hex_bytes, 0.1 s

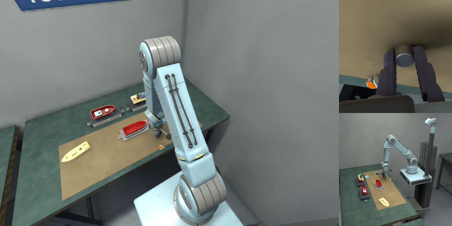R -69 693 449, 0 100 0, 49 -1 87, 21. Base. Camera 714, 0 74 67, 100 0 0

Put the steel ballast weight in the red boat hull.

8018017E6800800800FE7800800800
